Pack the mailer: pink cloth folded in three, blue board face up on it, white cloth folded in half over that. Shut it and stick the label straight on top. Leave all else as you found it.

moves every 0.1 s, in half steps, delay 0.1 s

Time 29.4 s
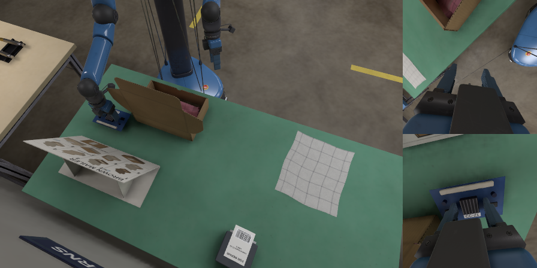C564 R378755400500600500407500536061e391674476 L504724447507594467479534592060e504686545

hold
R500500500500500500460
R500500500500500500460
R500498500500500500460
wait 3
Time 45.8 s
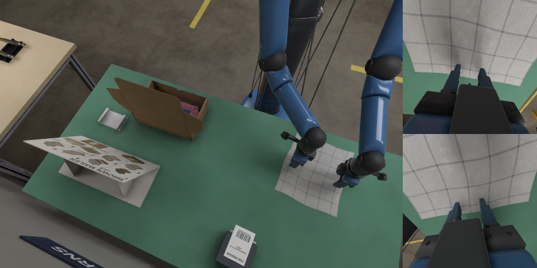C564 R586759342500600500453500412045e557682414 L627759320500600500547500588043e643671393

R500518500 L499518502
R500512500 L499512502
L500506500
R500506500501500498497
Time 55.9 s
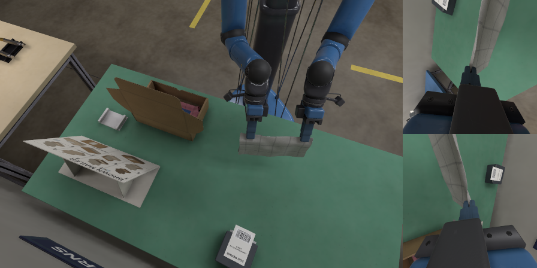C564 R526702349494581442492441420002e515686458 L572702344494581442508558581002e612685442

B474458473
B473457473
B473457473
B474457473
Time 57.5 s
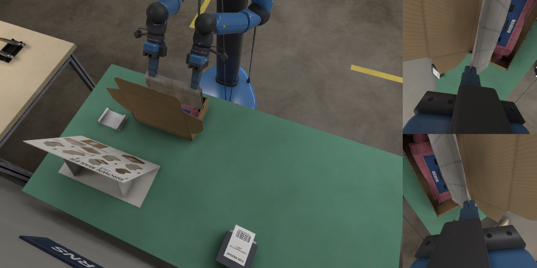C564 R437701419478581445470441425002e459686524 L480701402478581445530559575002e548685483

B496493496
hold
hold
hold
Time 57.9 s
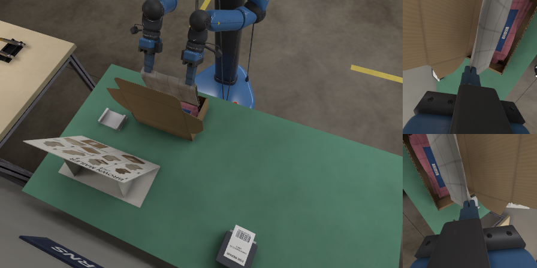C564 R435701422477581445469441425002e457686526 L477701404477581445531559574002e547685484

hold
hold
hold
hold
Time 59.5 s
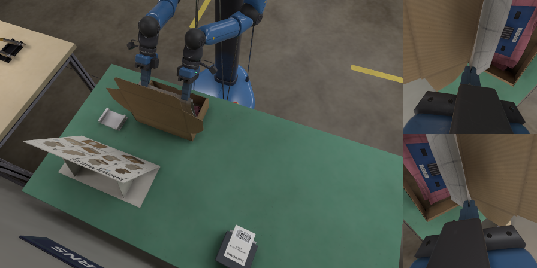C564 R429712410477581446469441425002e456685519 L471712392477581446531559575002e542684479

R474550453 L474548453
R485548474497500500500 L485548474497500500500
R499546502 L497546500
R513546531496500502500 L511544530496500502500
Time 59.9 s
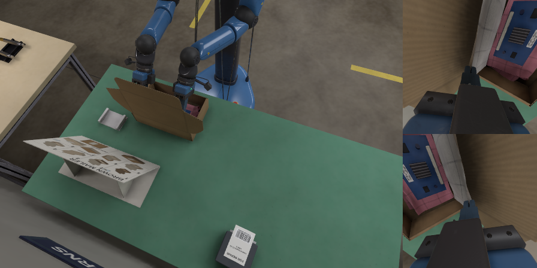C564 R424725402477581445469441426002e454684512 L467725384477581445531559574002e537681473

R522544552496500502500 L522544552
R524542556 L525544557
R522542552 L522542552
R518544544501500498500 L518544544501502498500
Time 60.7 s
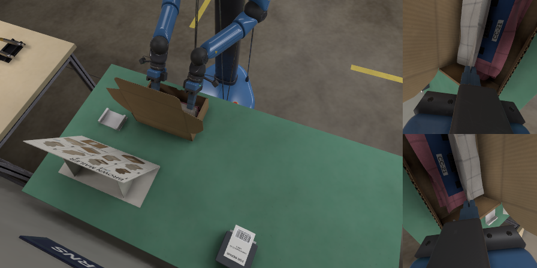C564 R433744421477581446468442425002e458686531 L475744403477581446532558575002e549686486

R506518518503502500500 L507516516503500500500
R504508508 L504508508
R502502501
hold
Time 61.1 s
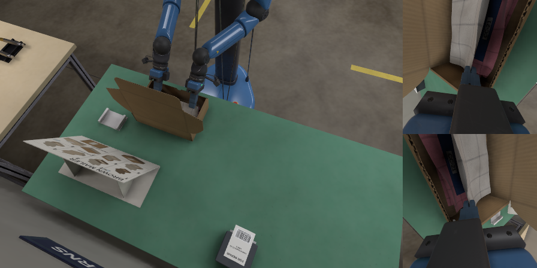C564 R434747424477582447468443425002e458686533 L476747406477582447532557575002e550686487

hold
hold
R500498500500500500514 L502498501498500499514
hold
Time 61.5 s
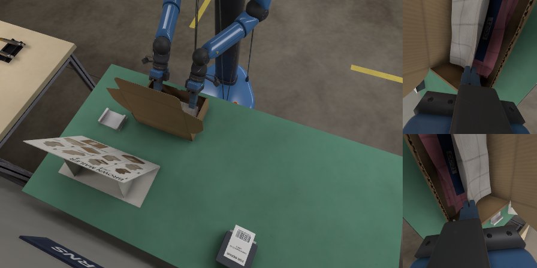C564 R434747423477582447468443425002e458686533 L476747405478582447532557575002e550686487

L500500500500500500500
hold
hold
hold
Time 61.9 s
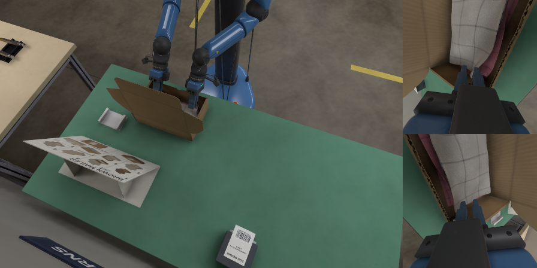C564 R434747423477582447468443425016e458686533 L476747405478582447532557575016e550686487

R502498501 L499498502
R502492504501500498500 L502492504
R504484508503498497511 L504482508503500500511
R505470512505498497500 L505470512507500498500
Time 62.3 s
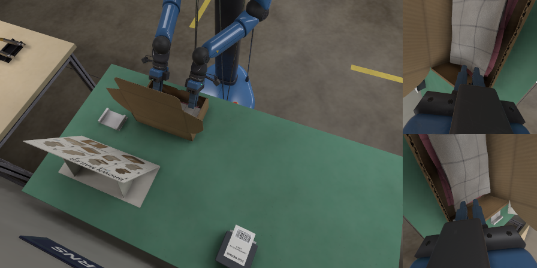C564 R434745424478583448468444424016e458686533 L476745406478582448532557576016e550686488

R509456515511500496524 L509458515512500495524
R506442515516500493500 L509442515516500493500
R500432513522500489500 L506430508522500492500
R482430506521502487500 L507424495524502496500
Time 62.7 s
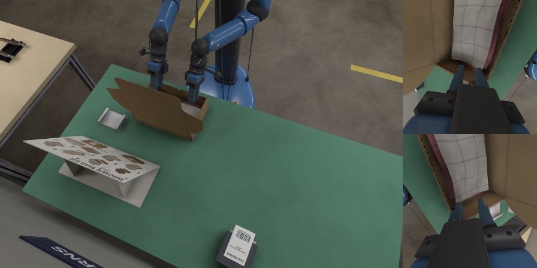C564 R435734427482588456466452419040e458686533 L478734409481588456534548581036e550686487

R462434499518504484500 L508420478523504503500
R441442493514504483500 L512420461519506508500
R426450489508506484500 L515420450515508513500
R419452485504506483500 L516422446516510516500
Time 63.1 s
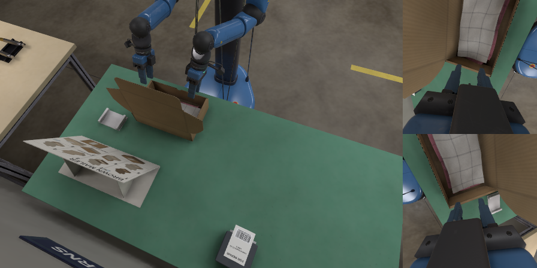C564 R423719426494594468457468415040e452685518 L481714402474593473536535586040e544684477

R419452482502504481500 L519422446515510513500
R420450481501502480500 L518428447518510510500
R421446476501502480500 L513434446521510509500
R424444473501500480500 L509440442521510509500
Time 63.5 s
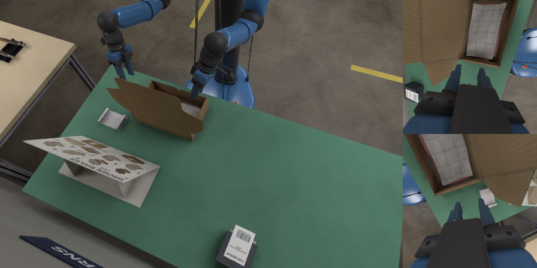C564 R405708422508595469451476416040e440679504 L484698390464593488540527588040e540678460

R427444469504496480500 L505446437521510509500
R439444460507492479500 L505456431523508506500
R457442452508490478500 L506468427525502505500
R485448446511488478500 L509482430523496501500
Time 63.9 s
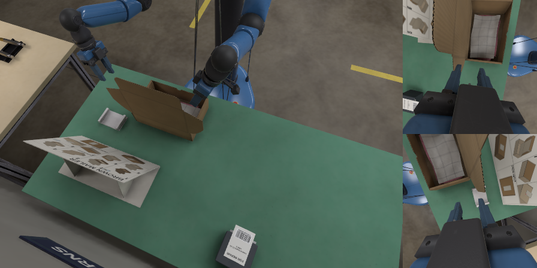C564 R392695413525593474453488413040e423666489 L485688374459591507544513589040e537665439

R509456445511486480500 L512494435521492497500
R521468455507488485500 L513500453515492494500
R523480472503492490500 L510500475507494495500
R513490490502496494500 L506500489501496498500
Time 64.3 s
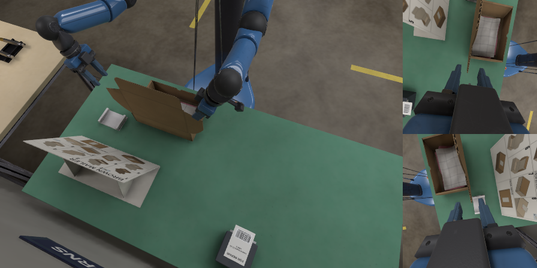C564 R395689403539591483460500408040e417653477 L488688363461591516540500592040e536654428

hold
hold
hold
R505510497 L496512502
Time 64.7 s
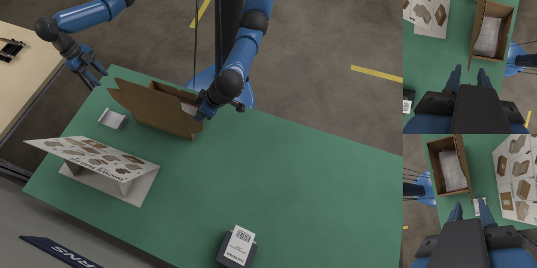C564 R395688403540590483461500408040e417652476 L488688363461591516539501592040e536653427

R511522493499500502500 L493524505501500498500
R516536493 L488534508
R519542492 L485542509
R519540492502500501500 L484542510
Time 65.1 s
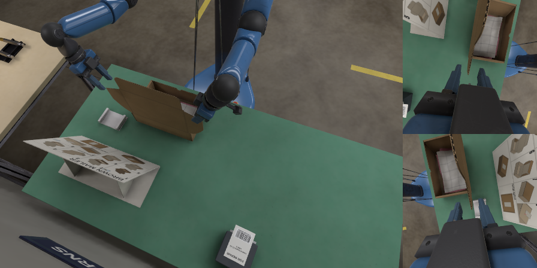C564 R399695401539590483461500408040e420654477 L486696365462591517539500592040e535655429

R515534494 L485534509
R511524496 L489522504
R507514498 L495514503
R503506500
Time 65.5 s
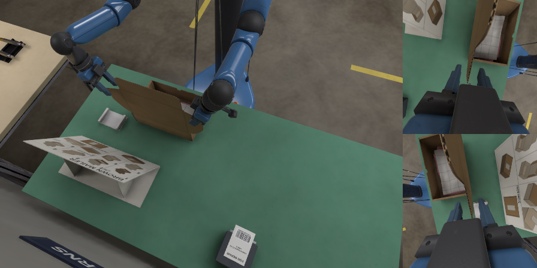C564 R401701400539591484461500408040e421655477 L483701366462591517539500592040e534656430

R502502501
L500498500
R500498500499500502497 L500498500500500500497
R500498500
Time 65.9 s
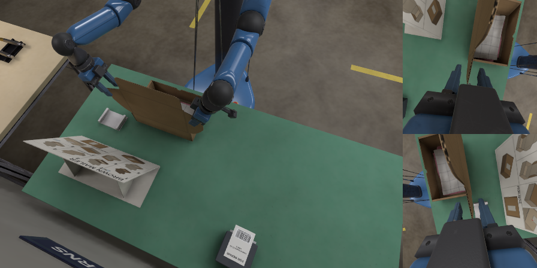C564 R401701400539591483461500408040e421655477 L483702366462591516539500592040e534656431

hold
R500500500500500500497 L500500500
R500500500500500500497
L500500500500500500497
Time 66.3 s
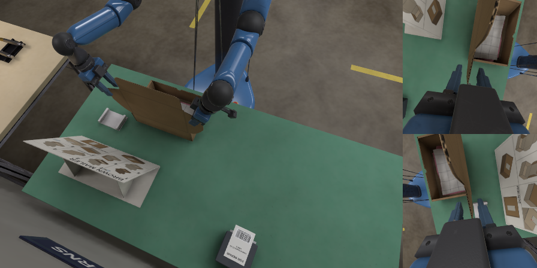C564 R401702400538591483461499408034e422656477 L483702366462591516539500592037e534656430

R500498500500500500497
L500498503500500500497
R500498503500500500497
L500500500500500500497
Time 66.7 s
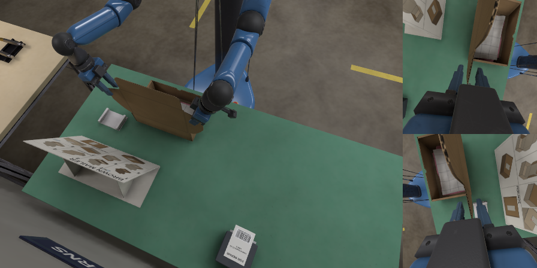C564 R401701400538591483461499408028e422656477 L483701366462591517539500592031e534656431

R500500500500500500497
L500498500500500500497
R500500500500500500497
L500500500500500500497
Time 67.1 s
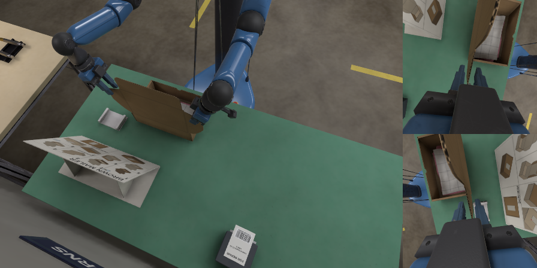C564 R401701400538591483461500408022e422656477 L483701366462591517539500592025e534656430

R502498501500500500497
L502498501500500500497
R500500500500500500497
L502500501500500500497
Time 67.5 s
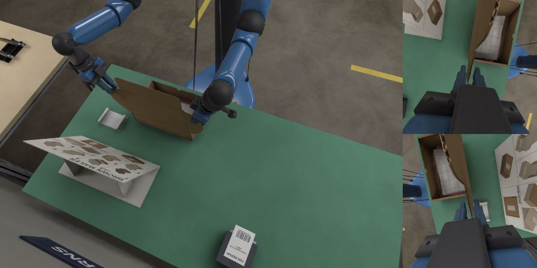C564 R401702400538591483461500408016e422656477 L483701366462591517539500592019e534656430

R500498500500500500497 L500500500
L500500500500500500497
R500498500500500500497
L499498502500500500497
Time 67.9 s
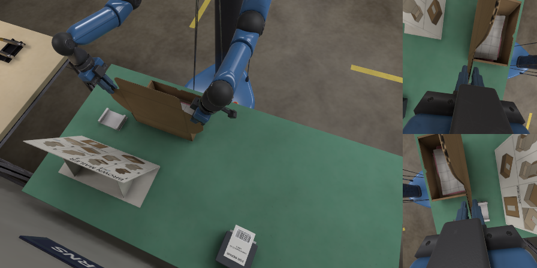C564 R401701400538591483461500408010e422656477 L483702366462591517539500592013e534656430

R500500503500500500497
L500500500500500500497
R500500500500500500497
L502498501500500500497
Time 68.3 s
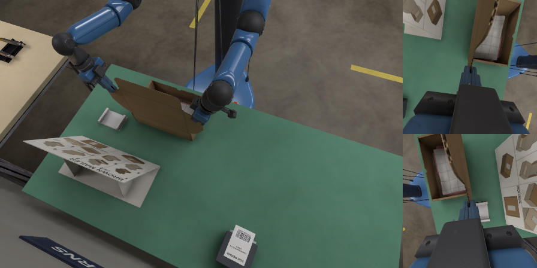C564 R401701400538591484461500408002e422656477 L483702366462591517539500592004e534656430

hold
hold
hold
R502498501498500499507
L500498500500500500507
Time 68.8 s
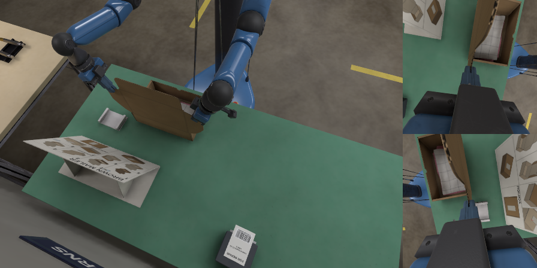C564 R401701400538591484461500408002e421655477 L483702366462591517539500592002e534656430

hold
R500500500
hold
hold
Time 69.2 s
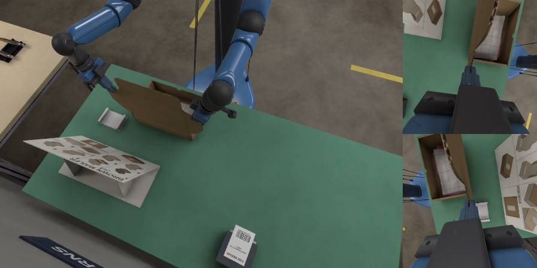C564 R401701400538591484461500408002e421656477 L483701366462591517539499592002e534656430

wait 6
R503498503498506499500 L503498503499494502500
R505498507498512499500 L502498507499488502500
R507498511497520500500 L504498511499480502500
R510500513496528499500 L503498515497470503500
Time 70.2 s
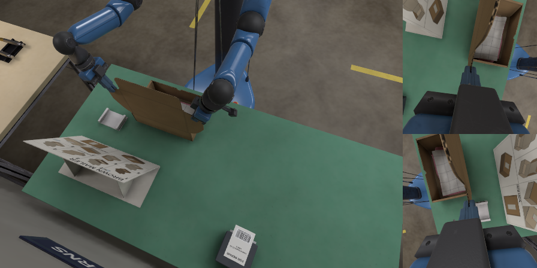C564 R402701400537591481457499410002e422658479 L483702366461591514535500594002e535658432

R513500516496534499500 L503498518497466503500
R513500516496536499500 L503498518497464503500
R514500514497536497500 L503500518498464506500
R514502514497536497500 L503500518498464506500
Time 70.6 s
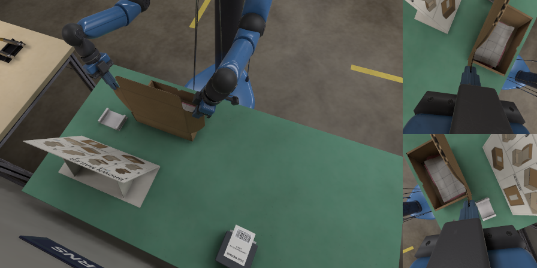C564 R404701404530590468433496426003e429668489 L484701370457590500507504600002e538669444

R514502514496536499500 L500500518499464504500
R514502514496536499500 L499500517498464506500
R515502513494534498500 L499502517496464505500
R517504511494534498500 L499502520496464505500
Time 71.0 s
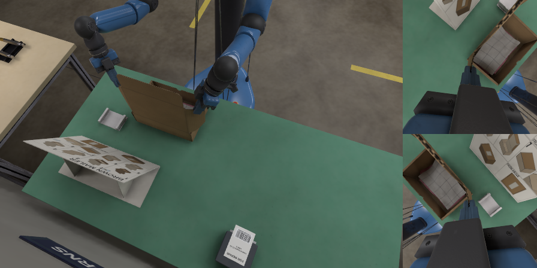C564 R406702407520589458415494447003e435675497 L485702374456589486479506598002e541675454

R518504512494536498500 L498502522498464506500
R518504512494536498500 L498502519496464507500
R517504511493534499500 L498502519496464507500
R515504513491534498500 L496502520496466507500
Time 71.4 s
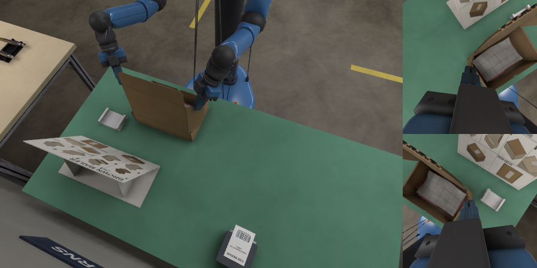C564 R409702409509586450405493470002e441679504 L484702378458586472456507589002e542679461

R517506514493534496500 L496504520496466507500
R518508512490534497500 L498506522495466509500
R520510514488534498500 L498508522494466511500
R520508514487532497500 L498506522494466511500
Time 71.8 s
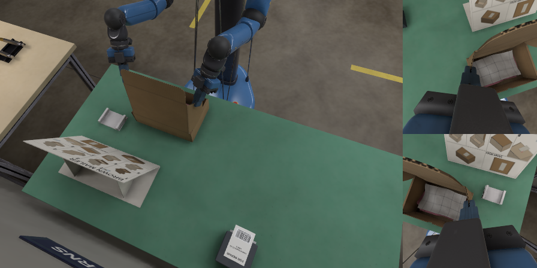C564 R413703412496582443400493497003e448683513 L484703382462582458433507574002e545683471

R520508514488532495500 L497506523494468511500
R519510515487532497500 L497508523493468512500
R519514515484530497500 L498512524491470514500
R519518518481528498500 L501514527489472514500
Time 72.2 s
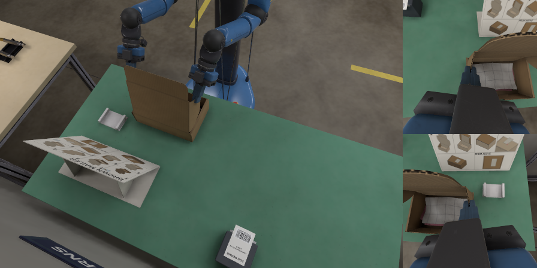C564 R417705415480575437404496527003e455686526 L483706387469575441414504551002e549685483

R519520524478526498500 L503518528486474517500
R520524527476522501500 L506522531482478519500
R518530528473516504500 L507526532478484518500
R514534530472512505500 L510530532475488518500
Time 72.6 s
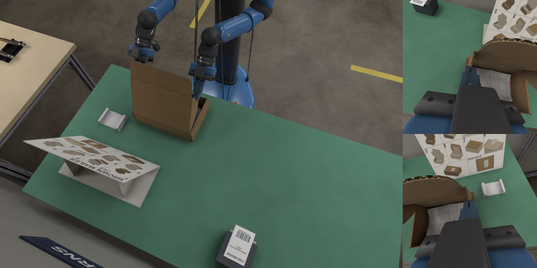C564 R422710420467561428410502544003e460686541 L484710394472561426406498534003e558686494

R513538531470506509500 L511536530473494517500
R511542530471504510500 L513538529473498514500
R508536525477502509500 L511532522477498512500
R504530517484502507500 L507526514482498509500
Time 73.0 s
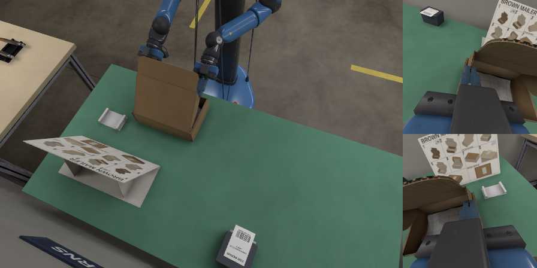C564 R425717426460540418412506546003e461684554 L486717400469540414405494532003e567686501

R503526513486502504500 L507524511486498507500
R504526514486500504500 L507522511486500507500
R501524514488502505500 L507520511488500505500
R503524513488502505500 L505520509489498507500
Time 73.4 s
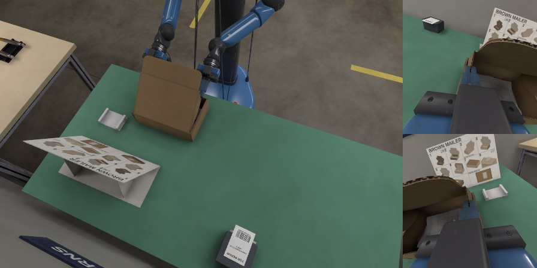C564 R426722429458527413411507545003e461684556 L487722403466527410406493533002e569685502

R501524511489502504500 L506520508489498507500
R502524510489500504500 L505518507489498507500
R502516507 L503510505495500503500
R500504503501500498500 L502498501
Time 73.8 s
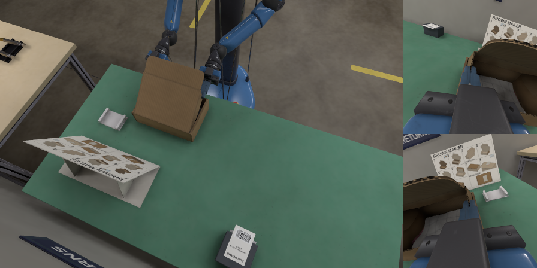C564 R426725430458517411411508544003e461684556 L488726405466517408406492533002e569686501

R494496501510500498500 L501490496507500495500
R494490498514500496500 L499484492511500493500
R493486496514500496500 L499482492512500495500
R492484494514500496500 L499480492512500495500
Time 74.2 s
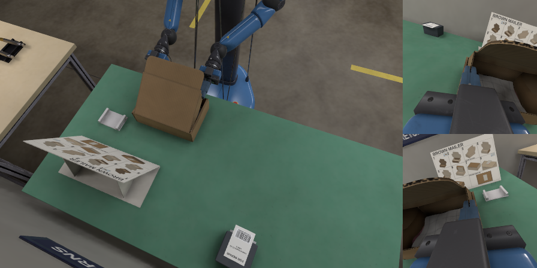C564 R426724430459524412410507544003e462684556 L488724404465524409406494534003e569685502

R492484494513500497500 L498480490512500495500
R492484494511500496500 L498480490509500495500
R497486495508498496514 L499484494507500498514
hold
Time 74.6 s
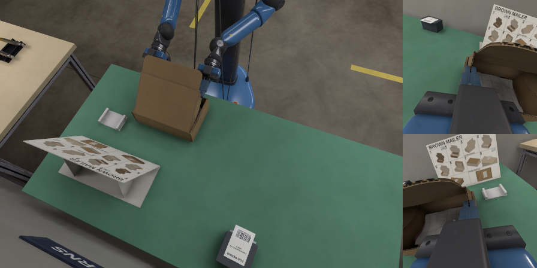C564 R425720429460533414410505544003e462684556 L487720402466534412406496535002e569685502

L500496500
hold
hold
hold
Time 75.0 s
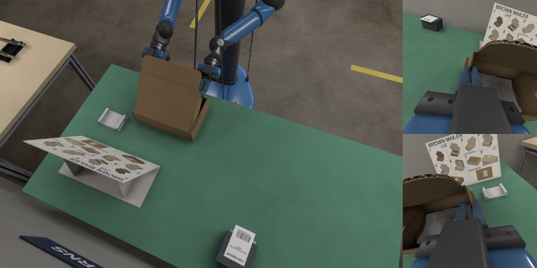C564 R425720428461534414410505543017e462684556 L487720402466534412406495534017e569685502

R502498504 L502498504
R505494512 L504494514
R511488525 L510490526
R518484538 L515484538
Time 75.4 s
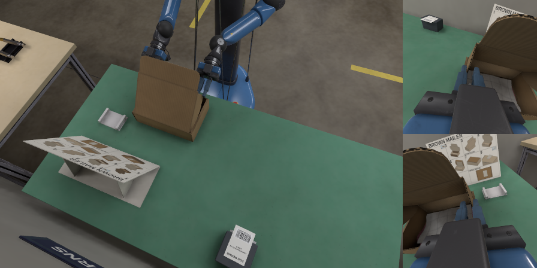C564 R426719430461534414410505543017e462684557 L488719403466534412406495534017e570685503

R518484538 L517484540
R513486529 L511486530
R507492516 L507492516
L503498505
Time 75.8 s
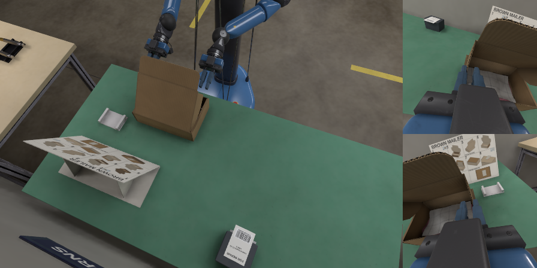C564 R429716438461534414410505543017e462681566 L491716412466534412406495534016e577684506

R498500499
L498500499
hold
hold
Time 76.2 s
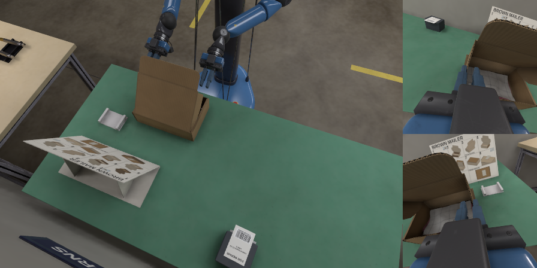C564 R429716438461534414410505543017e462681566 L491716412466534412406495534016e577684506

hold
R502500501 L499500502
hold
hold
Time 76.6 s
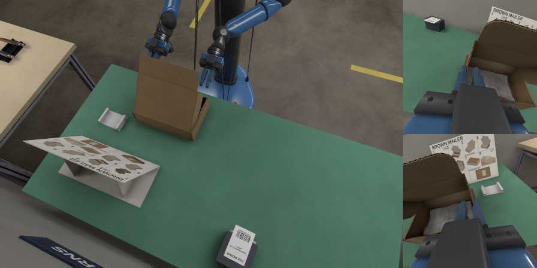C564 R430716438461534414410505543017e462681566 L491716412466534412406495534016e577684506

hold
R496500505505500504505 L502498501503500503500
R490500510509500508511 L504494501506498505503
R483502514513498513500 L507488501511496509500
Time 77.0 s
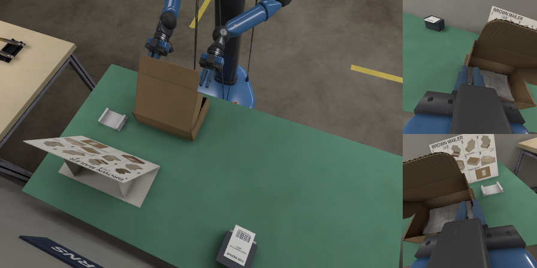C564 R429716438460535415410503543017e462681566 L491716412466534413406494534016e577684506

R479504519516494518517 L509484502514496511504
R475504521520494519500 L510482503516496516500
R472502521522494521510 L510482503517496517500
R472502518522492521500 L510482503517496514500
